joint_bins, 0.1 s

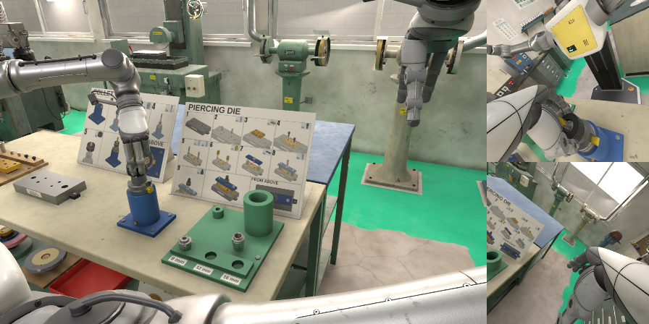R joints 80 92 -35 86 -88 96 -164, 545 -441 1250, 0 0 -100, 100 0 0, 104, tips 9 -10 133, 25 112 135, 7 113 135, -11 113 131. L joints 97 61 -77 96 143 -85 -79, 564 155 1029, 1 -1 -100, 69 72 0, 43, tips 14 -20 134, 26 -79 135, 6 -79 135, -11 -47 60. Torso joints 625. Base. Camera -2 -413 1400, 81 38 -44, 41 -91 -3

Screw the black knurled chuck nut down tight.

129 127 128 127 128 129 128 255 128 128 128 128 128 128 128 128 128 128 128 128 132 118 126 120 127 105 95 69 128 128 128 128 128 128 128 128 128 128 128 128 126 128 128 128
